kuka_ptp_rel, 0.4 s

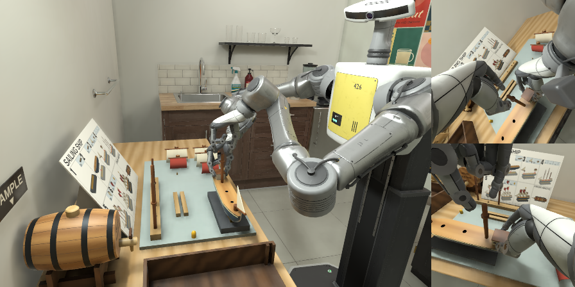R joints 53 50 -56 118 -138 65 -92, 558 -43 104, 0 45 -89, 100 -2 -2, 13, tips 15 31 134, 19 72 136, 7 49 68, -11 47 60. L joints 58 30 -53 129 35 -103 64, 559 0 209, 4 4 -100, -93 36 -3, 16, tips 15 -28 134, 16 -74 135, 7 -45 77, -11 -43 71. Torso joints 753. Base. Camera 721 843 536, -15 -93 -34, -99 15 2

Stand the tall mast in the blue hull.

R: PTP_REL {A1 0.00, A2 -0.04, A3 -0.02, A4 -0.05, A5 -0.02, A6 0.00, A7 -0.01}
R: GRIP(0.0)
L: PTP_REL {A1 3.29, A2 5.37, A3 2.43, A4 -2.36, A5 6.94, A6 5.91, A7 -0.64}
L: GRIP(16.0)
L: SET_middle({middle_x -0.3, middle_y -1.3, middle_z 2.3})
